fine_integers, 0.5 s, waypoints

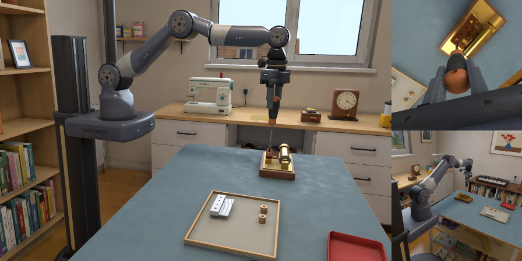R 704 -22 248, 0 1 -100, 50 86 1, 31. Base. Camera 779 -1085 422, -31 92 -26, 95 32 2
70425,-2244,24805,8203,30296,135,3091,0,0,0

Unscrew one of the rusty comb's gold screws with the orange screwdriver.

70457,-2161,24126,6757,30672,125,2144,0,5,2
